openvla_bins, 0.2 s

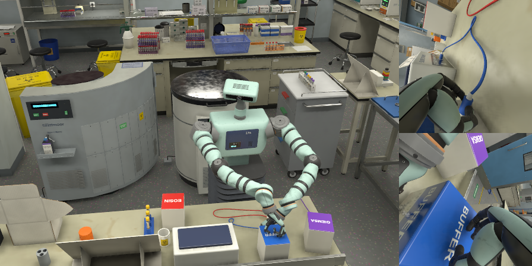R 335 471 1722, -28 95 15, 93 31 -20, 18, tips 14 18 90, 14 61 91, 5 36 62. L 334 520 1869, -1 100 8, 100 1 -4, 3, tips 15 -28 90, 15 -50 91, 6 -38 53. Base. Camera 1427, -1 -87 -50

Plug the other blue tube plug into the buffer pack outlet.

128 128 128 128 128 128 65 128 128 128 128 129 129 128 128 128 128 128 128 128 128 128 0 128 128 128 128 128 128 128 128 128 128 128 128
